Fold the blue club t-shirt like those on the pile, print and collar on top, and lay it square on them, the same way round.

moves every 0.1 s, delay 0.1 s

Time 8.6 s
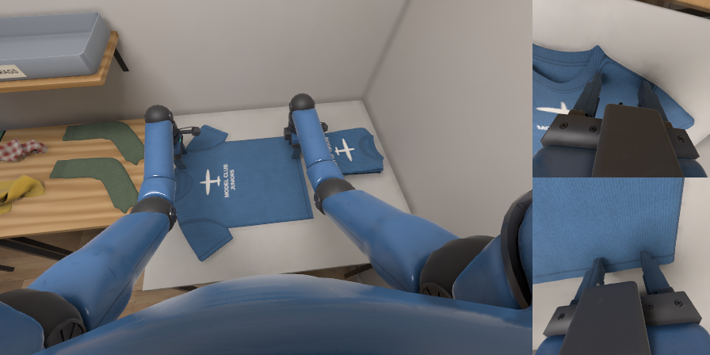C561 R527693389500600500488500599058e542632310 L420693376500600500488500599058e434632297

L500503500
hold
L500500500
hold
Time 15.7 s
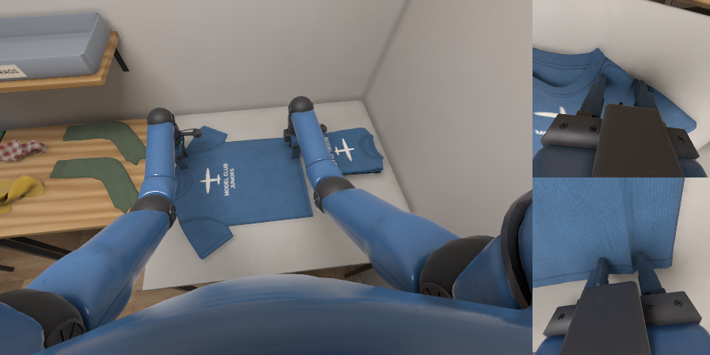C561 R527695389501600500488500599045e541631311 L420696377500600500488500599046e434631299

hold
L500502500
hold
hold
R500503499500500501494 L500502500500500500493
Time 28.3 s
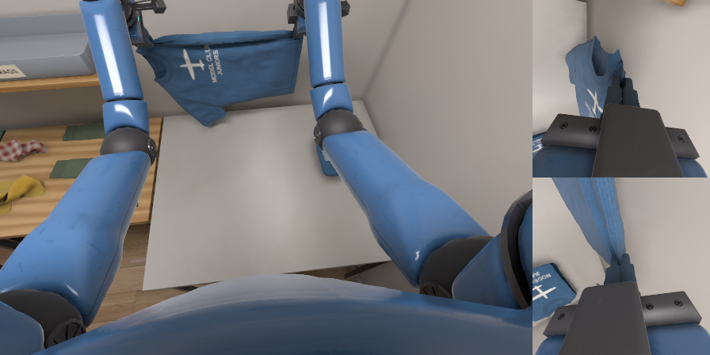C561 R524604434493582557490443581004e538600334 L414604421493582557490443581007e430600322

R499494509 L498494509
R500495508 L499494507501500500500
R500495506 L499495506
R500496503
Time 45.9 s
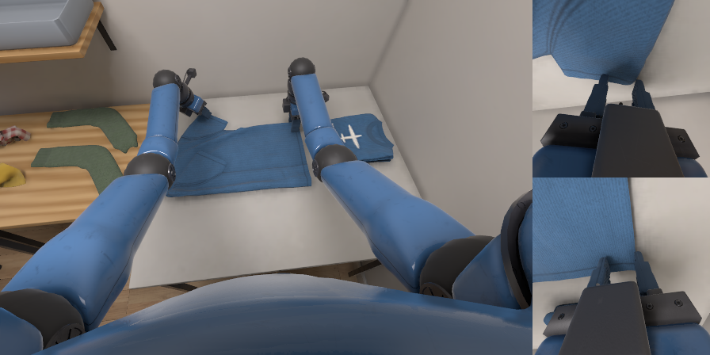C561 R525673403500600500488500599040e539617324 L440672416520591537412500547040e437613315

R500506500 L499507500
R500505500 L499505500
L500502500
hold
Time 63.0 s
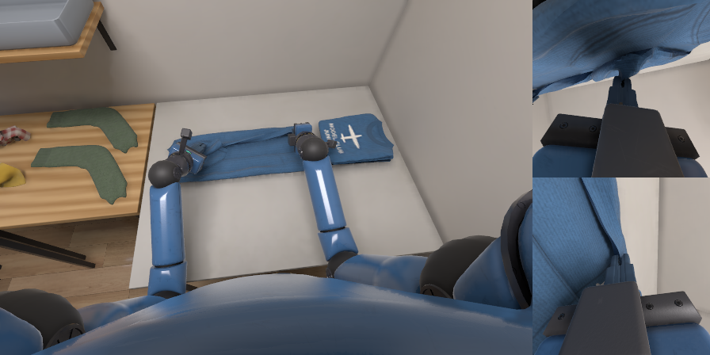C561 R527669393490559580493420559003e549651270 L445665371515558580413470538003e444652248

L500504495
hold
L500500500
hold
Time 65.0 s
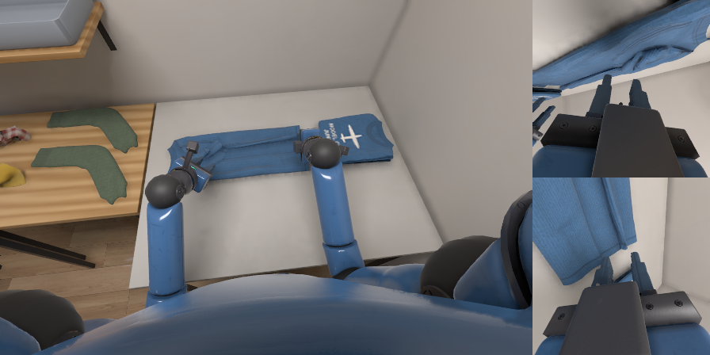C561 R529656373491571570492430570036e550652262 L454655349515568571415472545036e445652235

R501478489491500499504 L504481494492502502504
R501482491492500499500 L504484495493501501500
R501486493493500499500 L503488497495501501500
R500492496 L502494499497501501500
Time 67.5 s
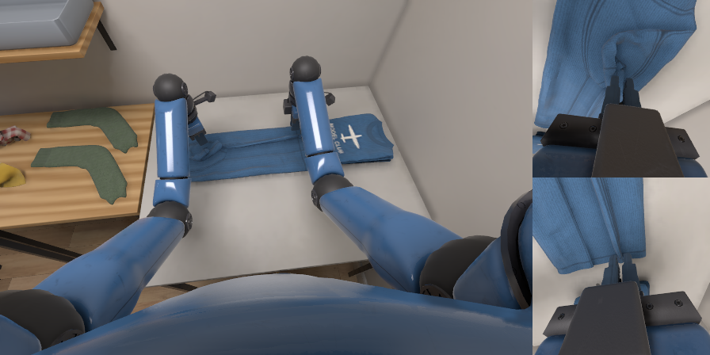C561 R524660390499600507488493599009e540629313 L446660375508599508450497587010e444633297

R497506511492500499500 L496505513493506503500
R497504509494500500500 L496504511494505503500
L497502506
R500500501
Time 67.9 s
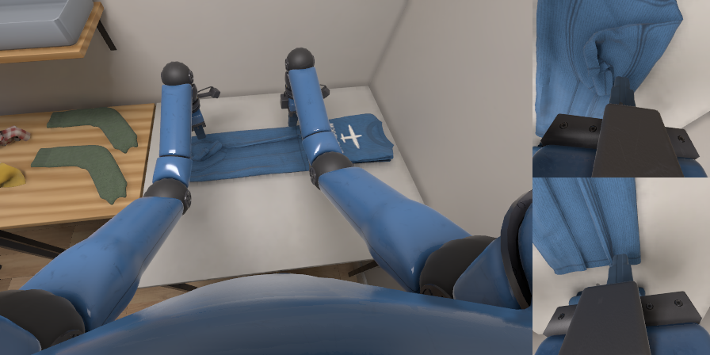C561 R523663395501600495488505599000e538619321 L444663381503600496459505591000e444624307

L500499499500500500500
hold
hold
R499509500 L501509501
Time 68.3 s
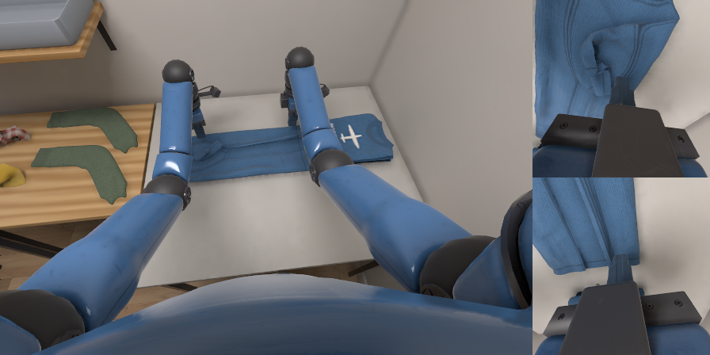C561 R523663396500600495488505599000e538619322 L444662382502600495460506591000e444623308

R499517500 L501517502
R499519500 L501518502
R499516500 L501515503
R499513499 L501513502
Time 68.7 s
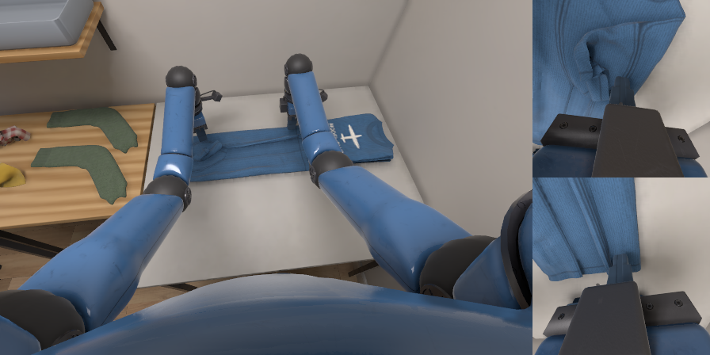C561 R523668396500600495488505599000e538620321 L444668382502600495460506591000e444624307

R499511500 L501510501
R499510500 L501509501
R499507500 L500507501
R500504500 L500504501
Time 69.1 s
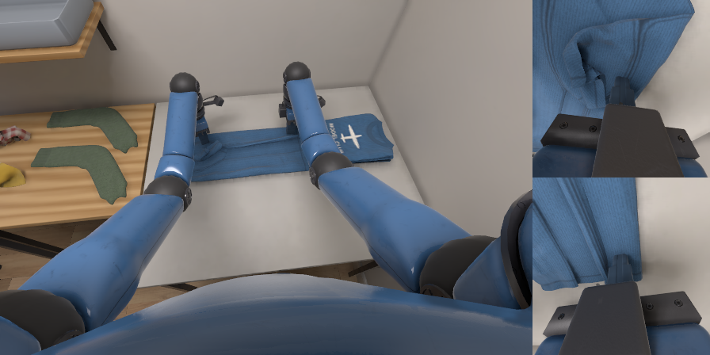C561 R522674396500600495488505599000e538620321 L445674383502600495460506591000e444624307

L500501500
hold
hold
L500501500
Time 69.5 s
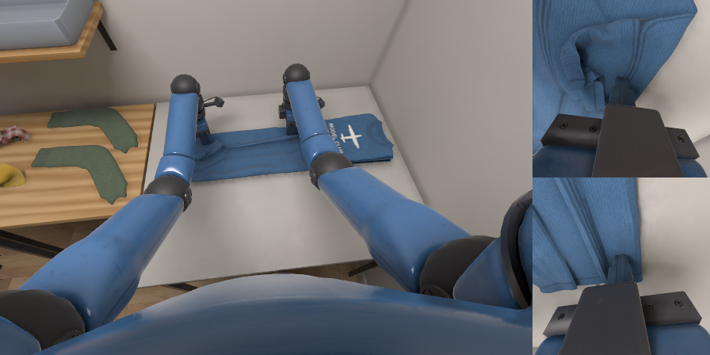C561 R522675396500600495488505599000e538620321 L445674384502600495460506591000e444624307

R500502500500500499513 L500502500500500500513
R500502499 L500502499
R500501498500500500518 L501502498500500500523
R501502496 L502502496
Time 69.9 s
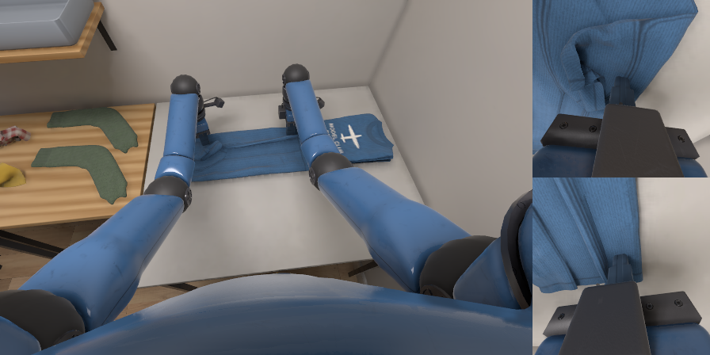C561 R522675396501600495488505599000e538620321 L445675384502600495460505591000e444624307

R501501495499500500516 L503501494500500500533
R501502495 L502501494
R500502496500500500505 L502502495500500500520
R500502496 L502501495
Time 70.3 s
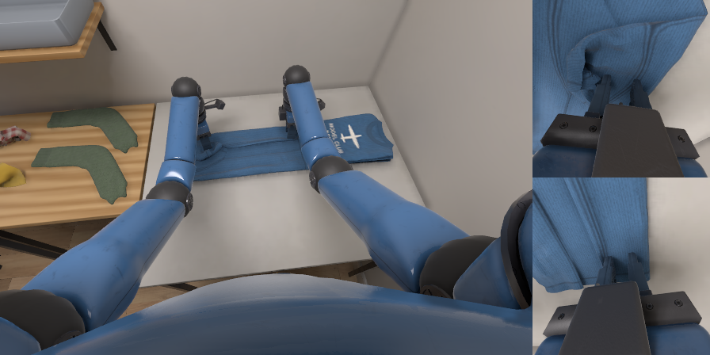C561 R522675394501600495488505599028e538622320 L446674381502600496459505591040e445626305

R501502497499500500505 L502501495499500500510
R501502497499500500500 L503502495
R501502497500500500506 L503502495500500500510
R501502496 L503501494
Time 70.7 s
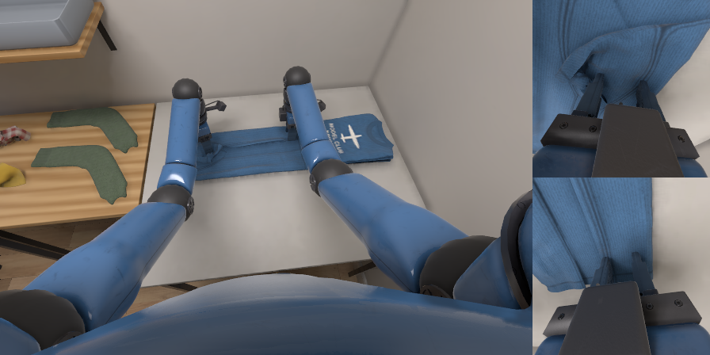C561 R523675393501600495488505599038e538624318 L447674379502600495459505591059e445628303

R500502496499500500505 L502501494499500500510
R500502496 L503502494499500500500
R500502497499500500505 L503501495500500500510
R501502496 L503501494
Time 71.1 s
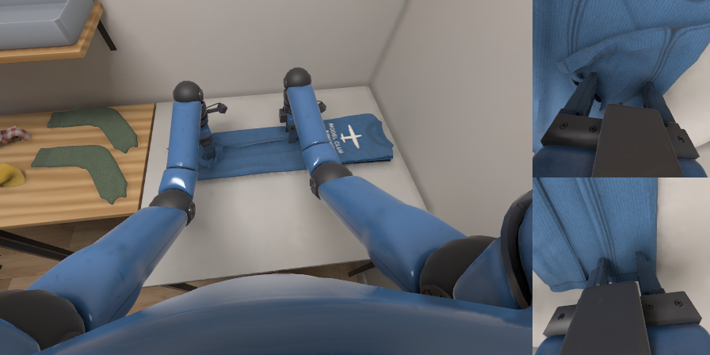C561 R523675392501600495488505599049e539625317 L448674377502600496459505591079e446630301

R501502496499500500505 L502501495499500500510
R501502496 L502501495
R501502497 L502501495
R500502497 L502501495
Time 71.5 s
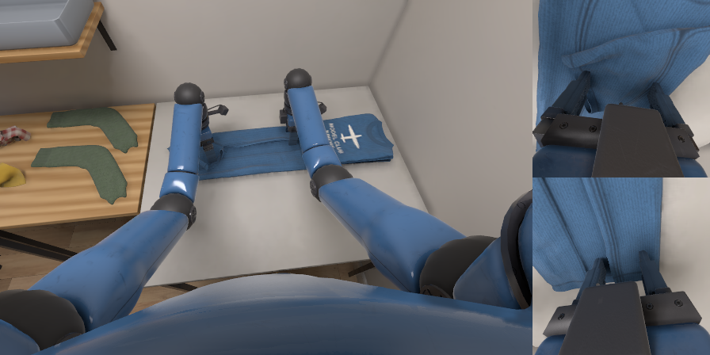C561 R523675390500600495488505599054e539626316 L449674375502600495459505591092e446631299

R500502496 L502501495
hold
hold
hold
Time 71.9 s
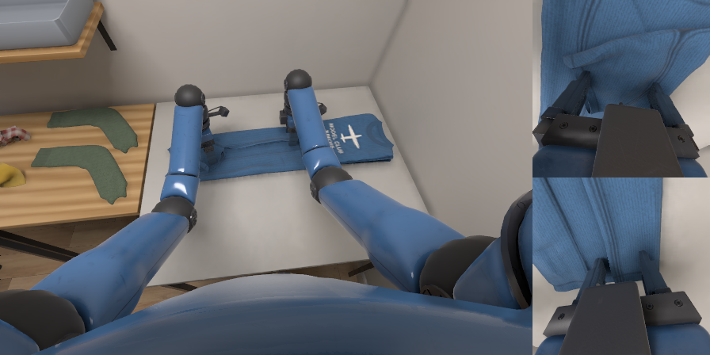C561 R523675390500600495488505599054e539627315 L449674373502600495459505591092e446632298

hold
R501497499501500500500 L501497499502500500500
R501493499503500500500 L501492499504500501500
R500487499505500500500 L501487498506500501500
R499482499506500501492 L502483499507500502490
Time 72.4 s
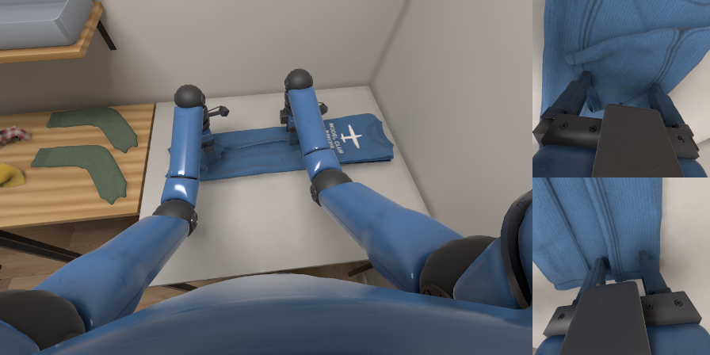C561 R523673389500600498488502599054e539628313 L449672373501600500459501591092e447634296

R494480500508500501500 L508481500508500502489
R490480501508500501484 L514481502509500501478
R489482502507500501500 L515482504508500501500
R490485502506500501490 L513485504507500501479
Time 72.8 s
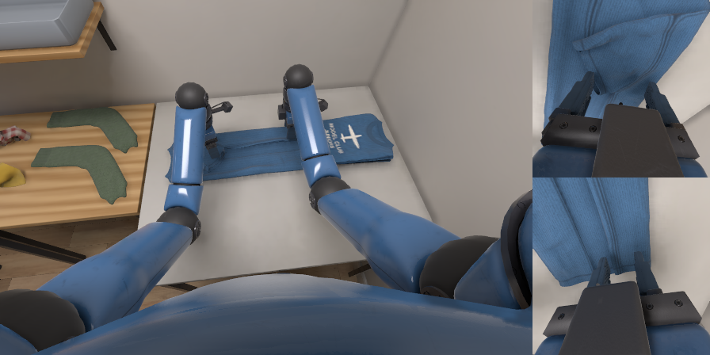C561 R520664390499599510488490599038e539631310 L453664373498599513459488591074e448636293

R492488501505500500500 L510488503506500500500
R494490501504500500500 L508491501504500500500
hold
R499498500 L501499500501500500500
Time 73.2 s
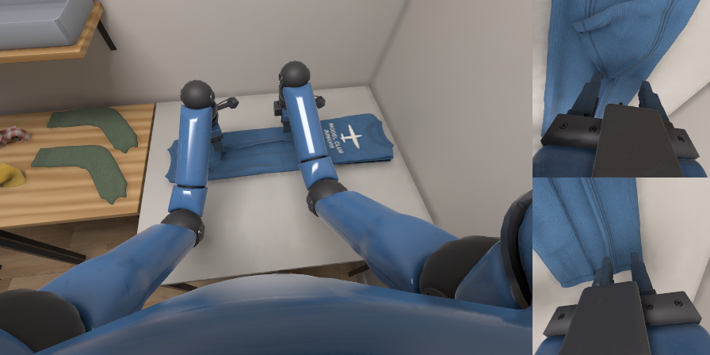C561 R517659390498598517489483598030e537632309 L458659374498598520460481589060e451637291

hold
hold
R505499498500502501500 L504500501500503501500
R510498495501504502503 L509500501500507502497
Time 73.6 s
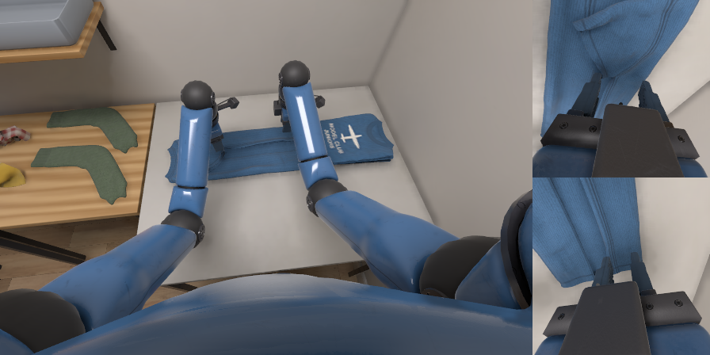C561 R517659390498598517489483598030e537632309 L458659374498598521460480590060e451637291

R514497494501506503500 L512500500500509502500
R516497494502507503504 L513500500500509502500
R518497493502507503500 L514500501500510503500
R519496492501508503500 L515500501500511503500
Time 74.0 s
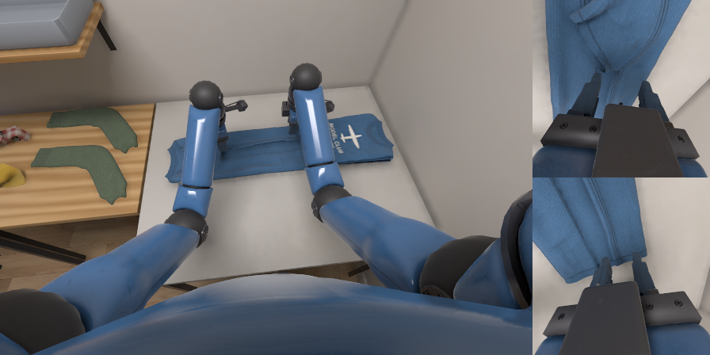C561 R523658388496598520499480598034e540634306 L463659375497598521473479594057e453637291

R521495491501509504500 L516501501500512503497
R523495490502509504500 L516501501500512503496
R525496489503510504500 L518500501500513503500
R527495489503511505504 L518500501500514503500
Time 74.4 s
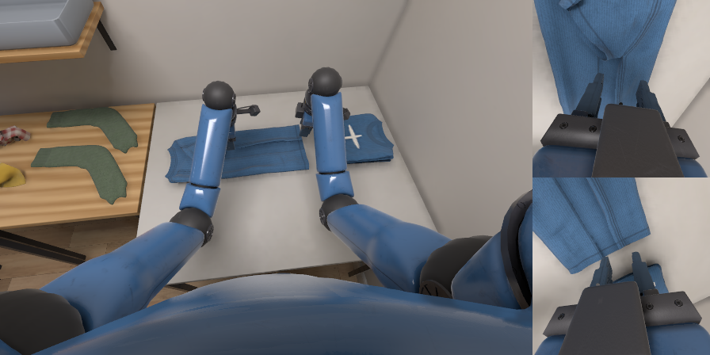C561 R533656384493597523513478597034e545638302 L470660375496598521492478597053e456636292

R529494488502512505500 L519501501500514504500
R530494487502513505505 L519501501500514504497
R532494487503514506500 L520500501500515503500
R535493486503514507500 L520501501500515503500
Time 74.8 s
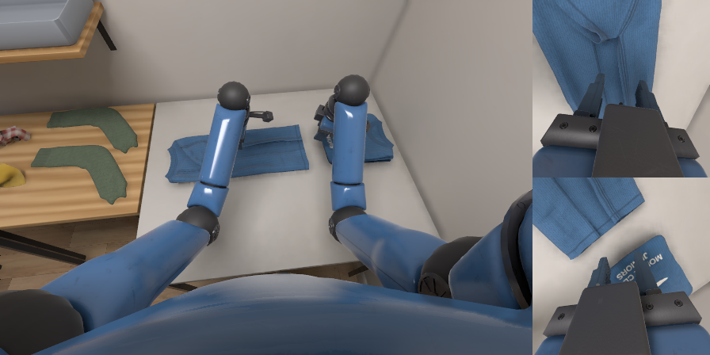C561 R546653378490595529533476591039e551642296 L479660376495597522515479597050e460635293

R537493485503515507500 L521501501500516504500
R535493485503515506500 L522500502500516504497
R525496488502514506500 L522500502500516504500
R513499492500512506503 L521501501500516504500
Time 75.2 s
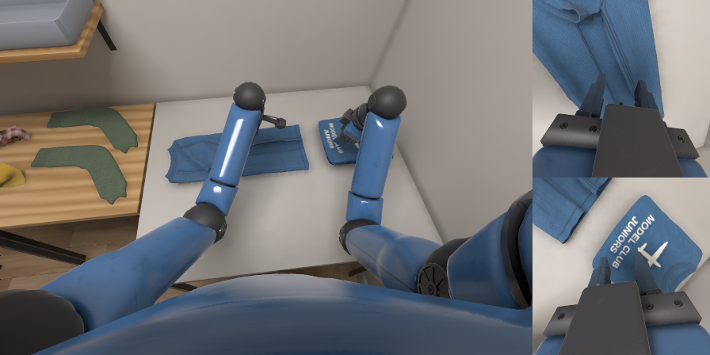C561 R561650372487592536555476580039e557645289 L488660377495597523539481590047e464633294

R508499494499510506500 L521502501500516504500
R507499494500510506504 L521501502500516504497
R507500493500511506500 L521500502500516504500
R507500493500511507500 L522501501500516504500
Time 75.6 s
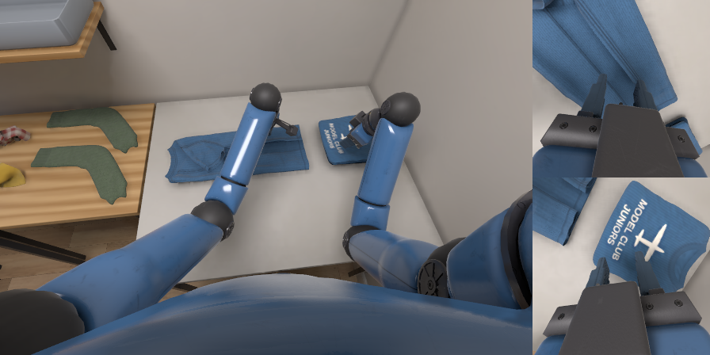C561 R565650369485591539570482569043e560646286 L498661377495597524561484577044e469631294

R507500493500511507500 L521501501500516503500
R508500493500510506500 L520500501500516503497
R508500494500510506500 L520500501500515504500
R507500494500511506503 L520501501500514504500
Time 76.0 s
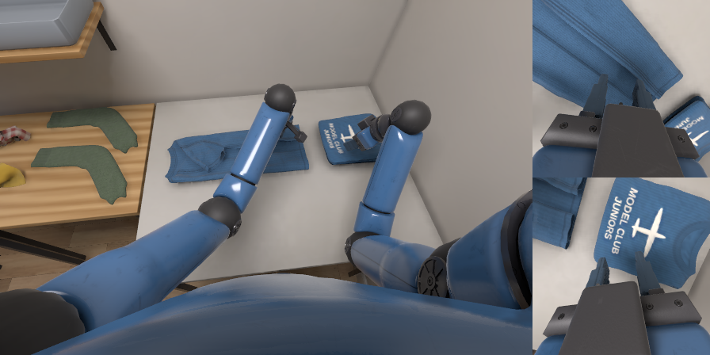C561 R568650366482589541582490557043e561647282 L507661378495597525579488560041e473628296

R507500493500511506500 L519501502500514503500
R508500493500510507504 L518500501501514503497
R507499493500510507500 L517500501501513503500
R507499494500511506500 L517501501500513503500
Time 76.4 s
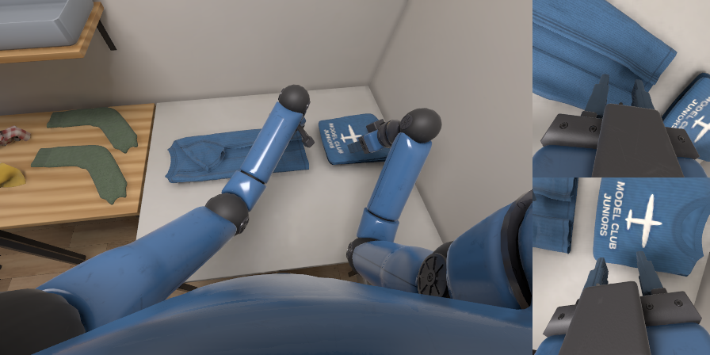C561 R572650363480587544591499543047e561648278 L515662379495596527591493542038e478625296

R507500494500511506500 L516501501500512503500
R508500493500511506500 L515500501500511503497
R508500493500510506500 L514500501500510502500
R507500494500510507503 L513500500500510502500
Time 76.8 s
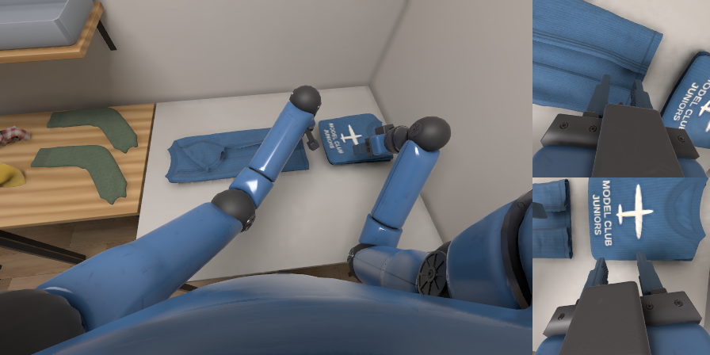C561 R575650360480585548596508527047e562649275 L522662379496596527597497525035e482622298

R507500493499511507500 L511500500500509502500
R507499494500510506500 L509500501500507502500
R504499496500506503500 L506500501500504501500
hold
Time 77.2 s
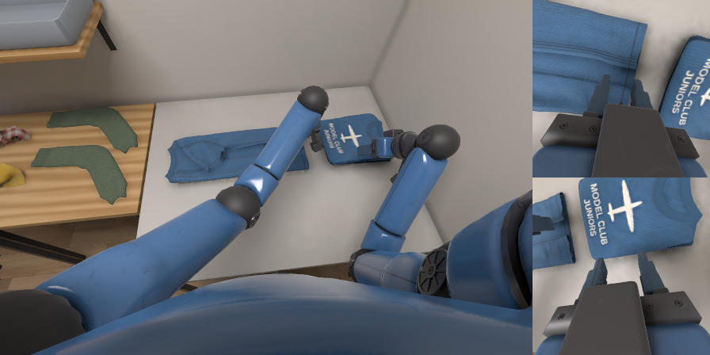C561 R578650358479583551598517512050e562650272 L527663380496596528599500513035e484620298

R500500500
hold
hold
hold
L500507500
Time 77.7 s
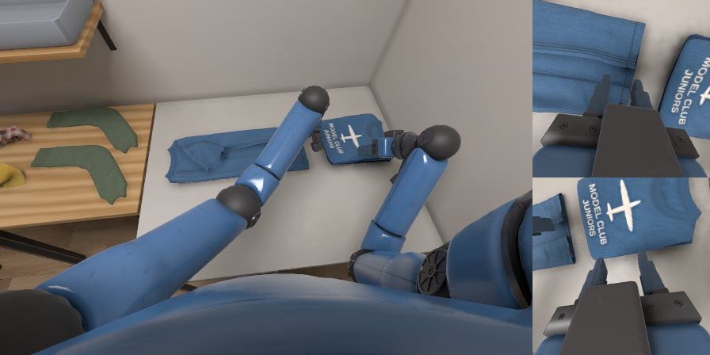C561 R578650357479584551598517512050e562650272 L527663380496596528599500512035e485620298

L499514500
L499516501
L499514501
L500513500
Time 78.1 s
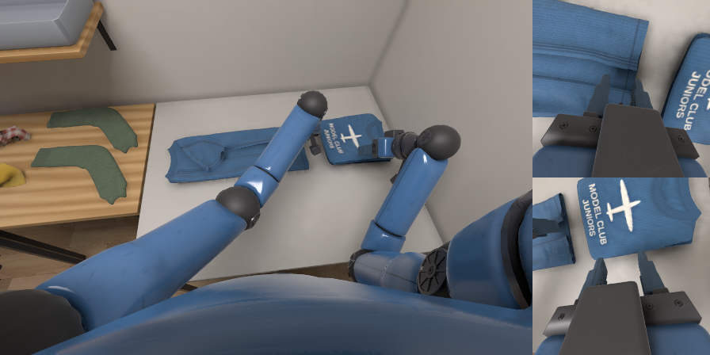C561 R578650357479584551598517512050e562650272 L527668380496596528599500512035e484620298

L500512500
L500510500
L499508501
L499507500
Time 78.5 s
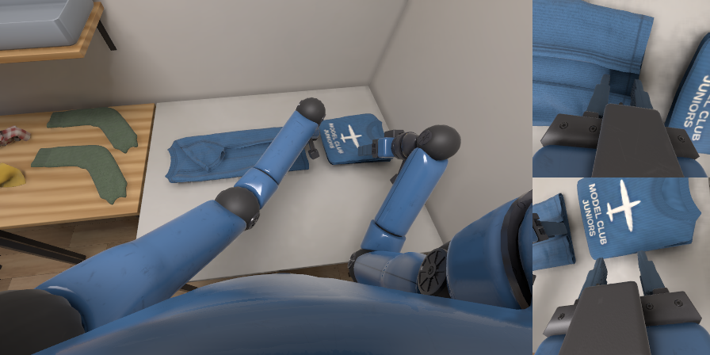C561 R578650357479584551598517512050e562650272 L527673380496596528599500512035e484620298

L500506500
L500503500500500500497
L500502500500500500496
L500503500500500500509
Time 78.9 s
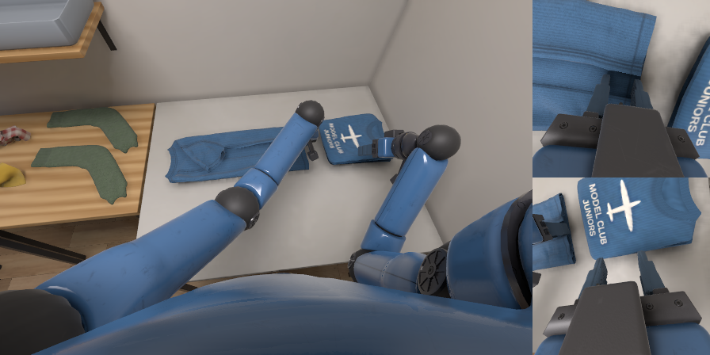C561 R578650358479584551598517512050e562650272 L527675381497596528599500512035e484620298

hold
hold
hold
hold
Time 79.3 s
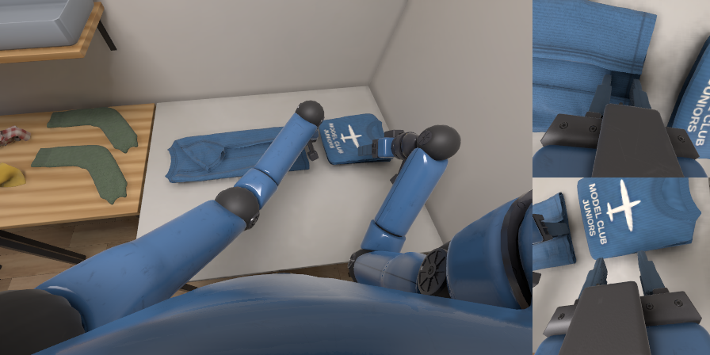C561 R578650358479584551598517512050e562650272 L527675381497596528599500512031e484621298

hold
hold
L500503500499500500496
L501503500499500500490
L502503500
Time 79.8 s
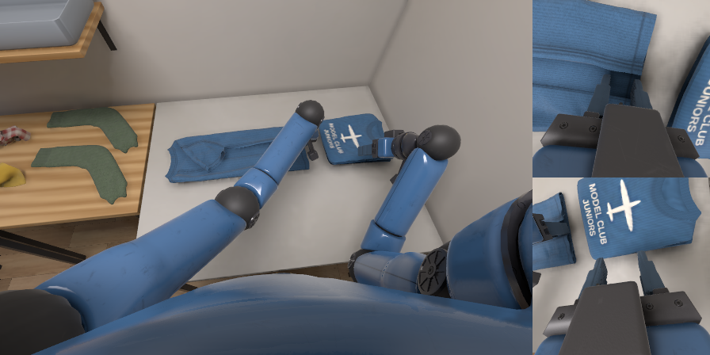C561 R578650358479584551598517512050e562650272 L527675381497596527599500512034e484620299

L503503500500500500490
L502503500500500500494
L502503500500500500490
L503503500
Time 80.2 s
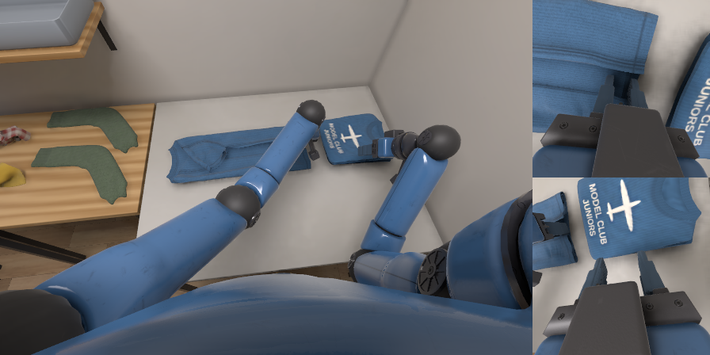C561 R578650358479584551598517512050e562650272 L528675381497596528599500512024e485620299

L503503500500500501490
L503503499500500501493
L502503499500500500495
hold
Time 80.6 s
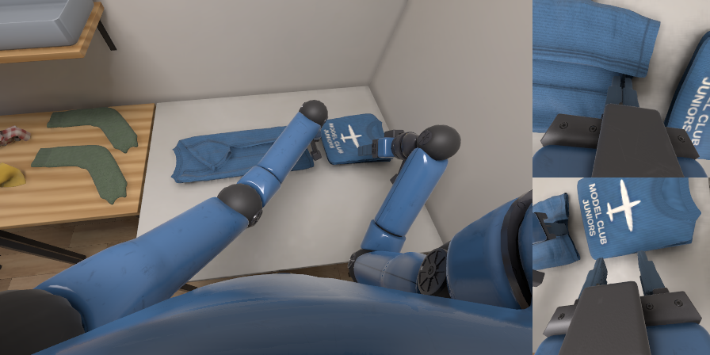C561 R578650357479584551598517512050e562650272 L529675381496596528599500512004e486618299

hold
hold
hold
L499494499500500499500
L498484498500500497500
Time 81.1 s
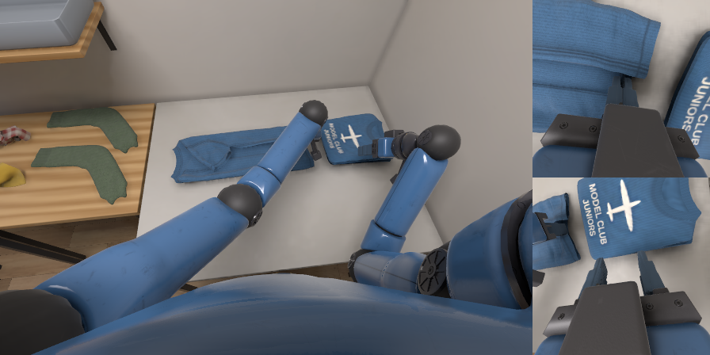C561 R578650357479584551598517512050e562650272 L529675381497596528599500512004e486619299

L496478499500500496500
L493476499500500495500
L490475498500500495500
L487475498501500495500
